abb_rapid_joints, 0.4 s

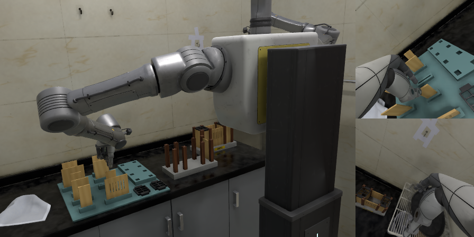R joints 58 88 -34 86 -99 76 -158, 634 -479 533, 0 0 -100, 99 -14 0, 104, tips 9 -10 133, 25 112 135, 7 113 135, -11 113 131. L joints 35 75 -72 114 20 -45 80, 577 368 149, 0 0 -100, -100 1 0, 5, tips 16 -36 134, 17 -66 135, 7 -47 80, -11 -43 71. Torso joints 797. Base. Camera -608 692 647, 84 -48 -25, -51 -86 -5
T_ROB_R: MoveAbsJ [58.0,87.6,-33.8,86.3,-98.9,76.4,-157.9], vmax, fine, tool0;
T_ROB_R: g_MoveTo 103.7;
T_ROB_R: Set_thumb [8.8,-10.0,133.1];
T_ROB_R: Set_index [24.9,112.2,134.9];
T_ROB_R: Set_middle [6.5,112.7,135.3];
T_ROB_R: Set_ring [-11.4,113.1,131.3];
T_ROB_L: MoveAbsJ [35.2,74.5,-72.1,114.4,19.7,-45.4,79.6], vmax, fine, tool0;
T_ROB_L: g_MoveTo 4.9;
T_ROB_L: Set_thumb [16.1,-35.5,134.0];
T_ROB_L: Set_index [17.0,-66.1,135.2];
T_ROB_L: Set_middle [7.0,-47.1,80.3];
T_ROB_L: Set_ring [-10.6,-43.3,71.2];
Set_torso [797.4];
Set_base [0.0,0.0,0.0];

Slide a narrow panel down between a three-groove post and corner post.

T_ROB_L: MoveAbsJ [32.5,71.0,-71.8,110.1,16.2,-43.8,80.2], vmax, fine, tool0;
T_ROB_L: g_MoveTo 0.0;
T_ROB_L: Set_thumb [16.1,-39.5,134.0];
T_ROB_L: Set_index [17.0,-62.1,135.2];
T_ROB_L: Set_middle [6.2,-47.1,79.9];
T_ROB_L: Set_ring [-10.6,-43.6,70.8];
Set_base [0.1,0.0,0.0];
